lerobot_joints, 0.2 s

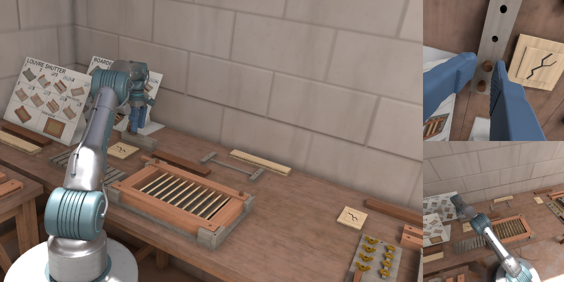R joints -8 49 54 1 77 -62, 732 101 74, -1 1 -100, -94 34 1, 24. Torso joints 27. Base. Camera -753 -432 761, 90 12 -42, 18 -98 10
{"j1.pos": -8.0, "j2.pos": 49.0, "j3.pos": 53.9, "j4.pos": 0.5, "j5.pos": 77.2, "j6.pos": -62.1, "grip.pos": 27, "t1.pos": 27.3, "forward.pos": 0.0, "left.pos": 0.0, "turn_left.pos": 0.0}

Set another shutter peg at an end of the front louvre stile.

{"j1.pos": -8.0, "j2.pos": 49.3, "j3.pos": 55.5, "j4.pos": 0.5, "j5.pos": 75.3, "j6.pos": -62.1, "grip.pos": 27, "t1.pos": 27.3, "forward.pos": 0.1, "left.pos": 0.1, "turn_left.pos": 0.0}
